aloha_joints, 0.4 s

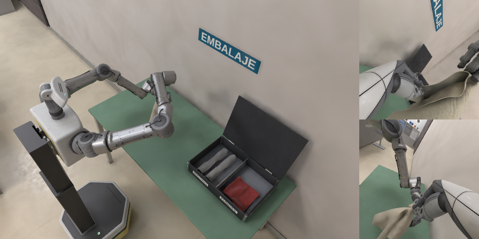R joints 95 60 -73 98 112 -59 -11, 674 -115 432, 0 0 -100, 37 93 0, 0, tips 18 47 134, 26 56 136, 7 48 134, -11 51 131. L joints 87 26 -119 64 59 51 126, 714 -119 304, -54 -84 -9, -84 54 0, 0, tips 18 -45 135, 24 -56 136, 7 -53 136, -11 -51 132. Torso joints 792. Base. Camera -143 -1110 1603, 47 47 -75, 72 -69 2
[1.513, 0.458, -2.071, 1.111, 1.022, 0.897, 2.191, 0.00, 0.018, -0.045, 0.135, 0.024, -0.056, 0.136, 0.007, -0.053, 0.136, -0.011, -0.051, 0.132, 1.658, 1.056, -1.271, 1.718, 1.961, -1.022, -0.188, 0.00, 0.018, 0.047, 0.134, 0.026, 0.056, 0.136, 0.007, 0.048, 0.134, -0.011, 0.051, 0.131, 0.792, 0.000, 0.000, 0.000]

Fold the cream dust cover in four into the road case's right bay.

[1.535, 0.699, -1.998, 1.424, 1.106, 0.635, 1.983, 0.00, 0.021, -0.077, 0.120, 0.021, -0.038, 0.128, 0.006, -0.042, 0.130, -0.011, -0.052, 0.132, 1.676, 0.993, -1.299, 1.715, 1.914, -0.984, -0.111, 0.00, 0.021, 0.071, 0.121, 0.020, 0.037, 0.128, 0.005, 0.043, 0.131, -0.011, 0.052, 0.131, 0.793, 0.000, 0.000, 0.000]
